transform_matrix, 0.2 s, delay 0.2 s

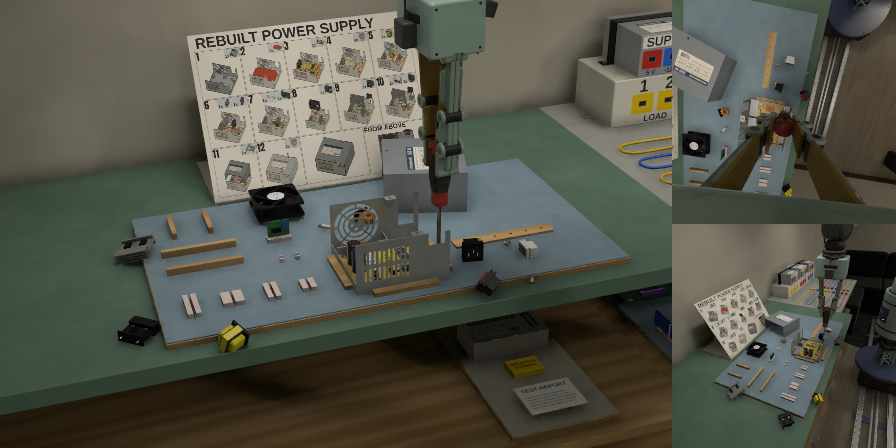R 709 535 210, 0 -2 -100, -92 40 -1, 30. Base. Camera -223 1558 816, 67 -59 -46, -67 -74 -3
matrix: -0.396 -0.918 -0.003 0.709 -0.918 0.396 -0.023 0.535 0.022 -0.006 -1.000 0.210; gripper: 0.030
base: 0.000 0.000 0.000

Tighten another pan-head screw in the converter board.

matrix: 0.028 -1.000 0.007 0.711 -0.999 -0.028 -0.021 0.534 0.021 -0.006 -1.000 0.216; gripper: 0.021
